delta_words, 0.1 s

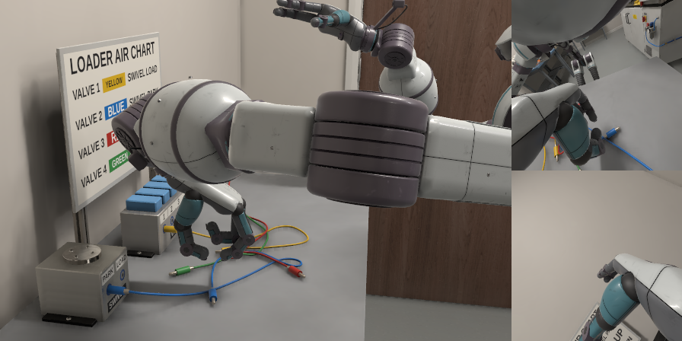R 101 38 1355, -83 -13 -54, -51 -23 83, 119, tips 21 -14 152, 30 130 154, 6 130 155. L -71 424 865, -4 100 -8, -100 -4 -5, 6, tips 24 -39 133, 26 -77 135, 9 -54 93. Camera 488, 0 30 96, 100 0 0

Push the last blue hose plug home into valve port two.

R right 0 tipaway 0 L right 5 down 6 away 6 ccw 5 tipright 3 close 1t500499500i500500500m500500500
